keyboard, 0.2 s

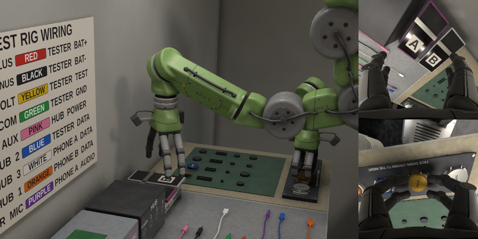R 384 582 1391, 0 100 -1, -40 -1 -92, 33, tips 19 -24 130, 18 24 131, -18 25 130, -18 -24 130. L -27 480 1218, 0 100 1, -37 -1 93, 126, tips 18 74 147, 18 -74 147, -18 -74 147, -18 74 147. Base. Camera 1412, 1 29 96, 100 -2 0

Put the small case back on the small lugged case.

R> a4 r2 w2 z5 thumb 0 -3 0 index 0 4 0 middle 0 3 0 ring 0 -3 -1
